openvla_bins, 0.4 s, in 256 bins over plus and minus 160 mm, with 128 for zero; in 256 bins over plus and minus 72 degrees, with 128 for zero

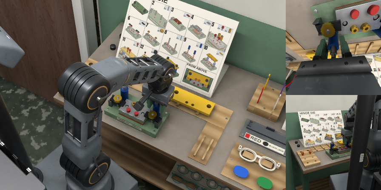R 49 35 1341, -2 62 79, -87 -40 30, 36. Base. Camera 1152, 1 -62 -78

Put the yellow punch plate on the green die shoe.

130 114 111 128 129 129 98 128 128 128
